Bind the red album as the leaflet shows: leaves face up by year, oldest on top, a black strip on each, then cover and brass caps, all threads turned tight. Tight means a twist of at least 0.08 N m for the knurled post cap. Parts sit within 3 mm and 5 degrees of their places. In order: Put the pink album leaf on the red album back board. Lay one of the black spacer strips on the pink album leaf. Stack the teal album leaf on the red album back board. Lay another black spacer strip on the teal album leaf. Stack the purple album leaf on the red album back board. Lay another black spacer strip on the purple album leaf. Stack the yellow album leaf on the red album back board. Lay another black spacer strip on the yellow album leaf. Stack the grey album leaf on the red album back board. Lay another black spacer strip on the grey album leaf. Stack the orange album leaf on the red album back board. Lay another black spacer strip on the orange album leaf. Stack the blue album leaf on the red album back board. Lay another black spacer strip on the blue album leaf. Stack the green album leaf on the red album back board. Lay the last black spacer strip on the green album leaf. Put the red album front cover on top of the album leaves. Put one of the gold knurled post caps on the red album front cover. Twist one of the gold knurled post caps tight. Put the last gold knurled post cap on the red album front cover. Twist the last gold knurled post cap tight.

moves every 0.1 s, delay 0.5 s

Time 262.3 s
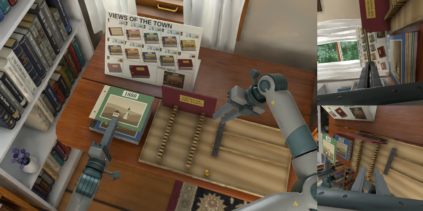C560 R538782396453588501586547480026e595740315 L441794404533499594505600499004e382842281

R506548499499504483500
R505538500499503487500
R503527500499502491500
R503517499500501494500
R502509499 L502501499
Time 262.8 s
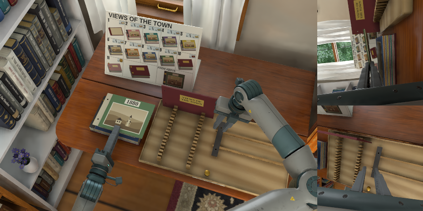C560 R541798395480598502594519473026e594741318 L441805404533499595505600499004e382844276

hold
hold
L501501500
hold
hold
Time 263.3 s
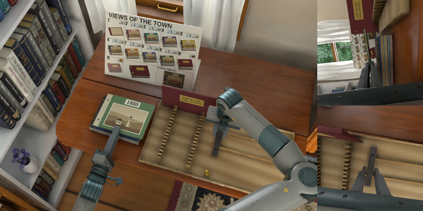C560 R542813395499600500595501469026e592744323 L441806404533500595505600499004e382844275

hold
R501503500
R501506500
R501511500499501501500
R501514499
R501516499
R502515499
R502512499
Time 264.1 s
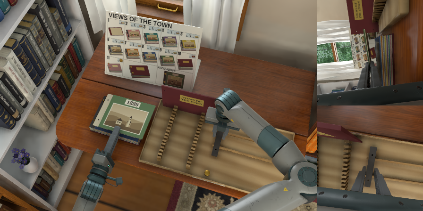C560 R542814395500600501595500469026e592744323 L441806404533500595505600499004e382844275

R501509500
hold
hold
hold
R501502499500500500474
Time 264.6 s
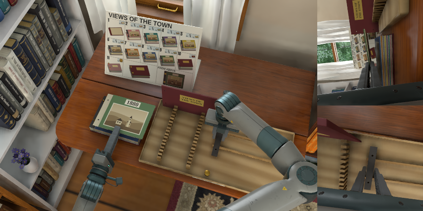C560 R542819395500600500595500468026e591745324 L441806404533500595505600499004e382844275

hold
hold
hold
hold
hold
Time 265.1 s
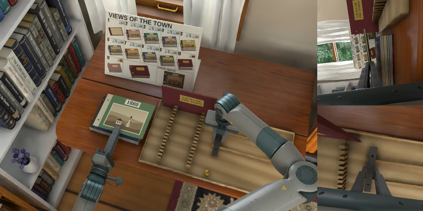C560 R542821395500600500595500468026e591746324 L441806404533500595505600499004e382844275

R501499500
R501495500
R501486500
R501476500
R501462500
R501451499500500500500
R501440499
R501435499
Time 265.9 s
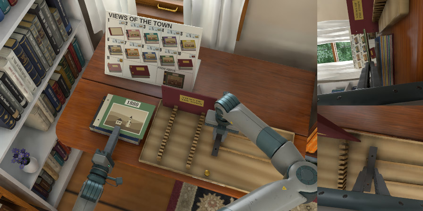C560 R542820395500600500595500468023e591745324 L441806404533500595505600499004e382844275

R499433500
R495436500
R486446502
R474458503
R458474506e470497548 Le490500500
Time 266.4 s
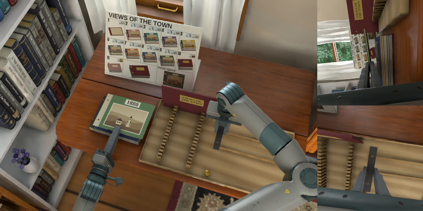C560 R542797395500600501595500468023e592743324 L441806404533500595505600499004e382844275

R445486508
R436495509500501500500e459495554
R432499509e456488553
R430501509e453479551
R430501509e452476548
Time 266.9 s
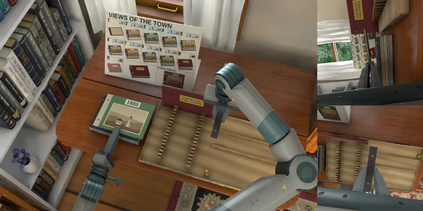C560 R534775396500600500595500468023e586742334 L441806404533500595505600499004e382844275

R430501510e449473546
R430501510e445475545
R431501509
R431502509
R432506509
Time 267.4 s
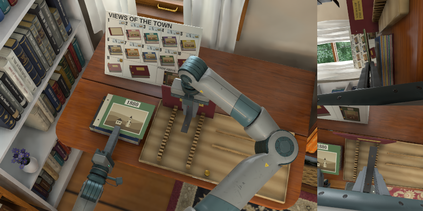C560 R508774401501600500594499467023e575739349 L441806404533500595505600499004e382845275

R433512509
R435520509
R437527509
R439534508
R441538508e434508523
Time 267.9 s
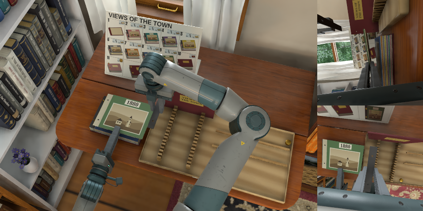C560 R478774406500600500594500467023e557731365 L441806404533500595505600499004e382844275

R442540508e434512520
R443540508e433512517
R449536507e435513514
R456532506
R468523504501501501500
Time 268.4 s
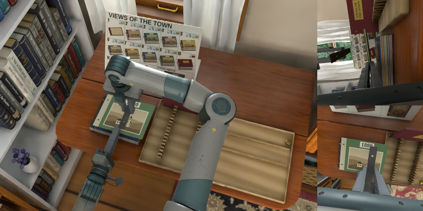C560 R451784410500600500594499467023e534733378 L441806404533500595505600499004e382844275

R479516502
R489509501
hold
hold
hold
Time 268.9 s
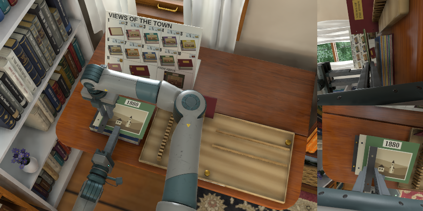C560 R428799414500600500594499467023e513739384 L441806404533500595505600499004e382845275

hold
hold
hold
R502500499
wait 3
R501500500 L499501500
L496501501
L491501503500499500500
L487501504
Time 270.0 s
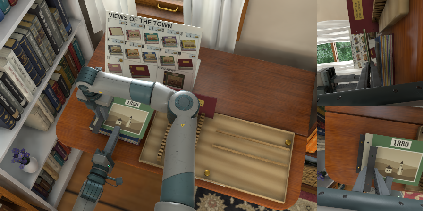C560 R424802415500600500594500466023e508741385 L441806404533500595505600499004e382845275

L487503504
L490504503
L495505501
L499505500
L501506500
L501507500
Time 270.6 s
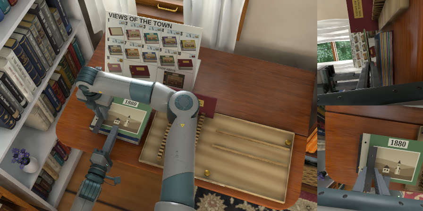C560 R424801415500600500594500466023e508741385 L438807405532500595505600498004e380845276

L501507500
L501506499
hold
hold
hold
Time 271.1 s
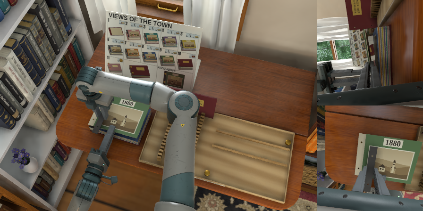C560 R424801415500600500594500466023e508741385 L435808406532500595505600498004e378845276

L501500500499500501500
L501500500497500501500
L501499500495500501500
L502499500495500502510
L501499500496500501508
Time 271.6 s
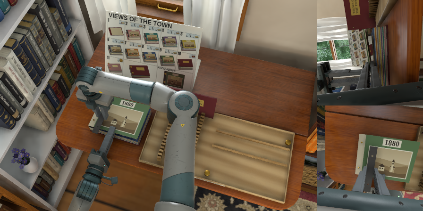C560 R424801415500600500594500466023e508741385 L435810406532500595505600498004e378845275

L501500500498500501500
hold
hold
hold
hold
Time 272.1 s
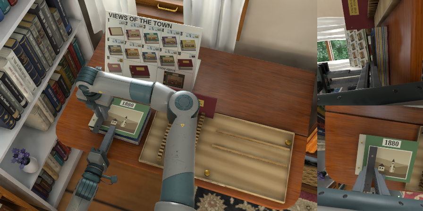C560 R424801415500600500594500466023e508741385 L435810406532506595503600493004e377844277

L502501498
L503501495
L506500491
L508500487
L510501484
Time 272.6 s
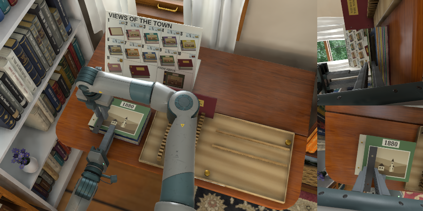C560 R424801415500600500594500466023e508741385 L435809406532507595503600492013e376844279

L511501482
L511501482
L510501483
L508501487
L506501491e498502488
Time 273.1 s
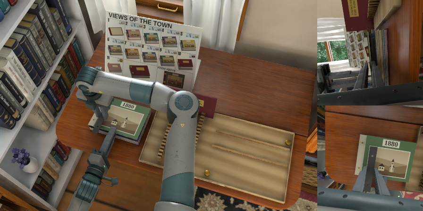C560 R424801415500600500594500466023e508741385 L437809402532507595503600492013e378845276

L504502495e496501492
Le494500495
hold
hold
R500502501
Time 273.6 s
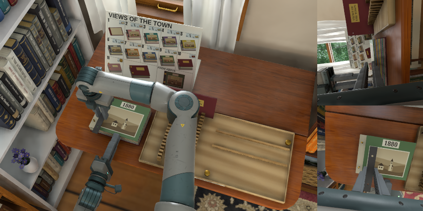C560 R424801415500600500594500466023e508741385 L440809396532507595503600492012e380846271

R498503504
R495506510
R492509515
R490512520
R488513523
R488513522501500500500
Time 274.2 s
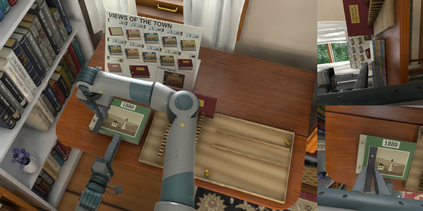C560 R424801415500600500594500466023e508741385 L441809395532507595503600492012e382846269

R490513519
R493512514
R496510509
R499508504
R500507501
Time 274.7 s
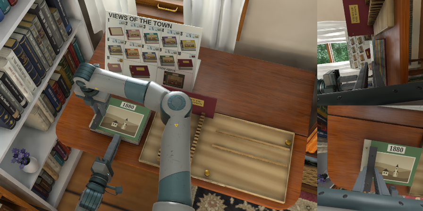C560 R420805422500600500594500466023e502742386 L441810395532507595503600492012e382846269

R501507500
R501507499
R501506499
R501505499
hold
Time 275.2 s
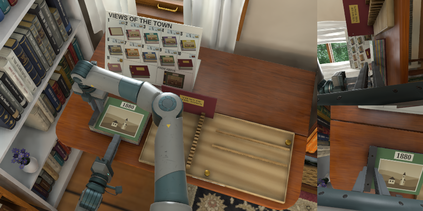C560 R417810428500600500594500466023e496745386 L441810395532507595503600492012e382846269

hold
hold
hold
R502502499
R502503499
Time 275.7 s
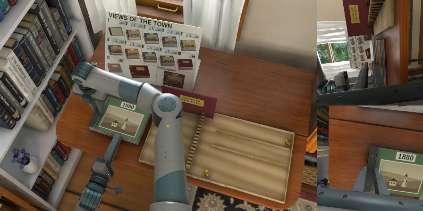C560 R417812428500600500594500466023e495746386 L441809395532507595503600492012e382846269

R502504499500500500510
R502504500500500500506
hold
hold
R501500499
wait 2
R501498499
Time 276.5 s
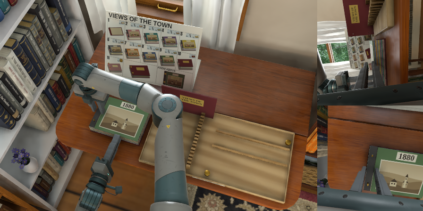C560 R417813428500600500594500466029e496746386 L441810395532507595503600492012e382846269

R502494500500499500500
R505488501501498500500
R510483502502496501500
R517477505503493501500
R524473508503489502500
R532469511504485503500
R538467513505482503500
R544467515507479504500
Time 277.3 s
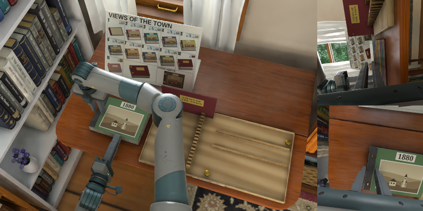C560 R417811428500600501594500467029e496745386 L441809395532507595503600492012e382846269

R546467517507478504490
R548468517508477504500
R548468517508477504500
R549468517508477504500
R549468516507477504500
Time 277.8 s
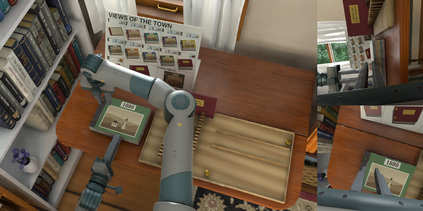C560 R427799431497600506599504483029e508740385 L441810395532507595503600492012e382846269

R549471514507476504500
R549473512508476504500
R551478507508476504500
R552483502508477504500
R554490495508477504500
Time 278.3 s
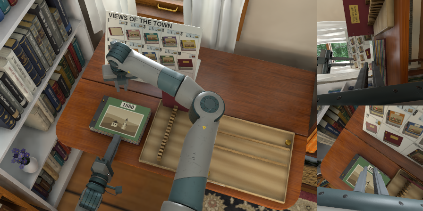C560 R449784439487598516597510521019e532735379 L441809395532507595503600492012e382846269

R555495490507477504500
R556499486507476504500
R557502483507476504500
R557503482508476504500
R557504481508477504500
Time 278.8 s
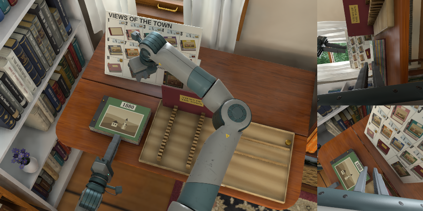C560 R468774442476595520585511551019e547735372 L441809395532507595503600492012e382846269

R554503482507478504500
R550504483506479503500
R543503486506482503500
R535503488505485502500
R526502491503490502500
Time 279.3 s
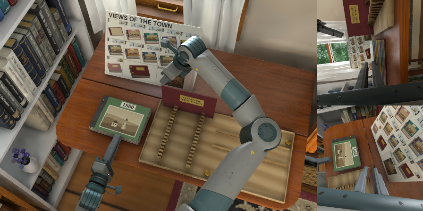C560 R493773436463591520559507580019e571740354 L441810395532507595503600492012e382846269

R518502494502493501500
hold
hold
hold
R502501499
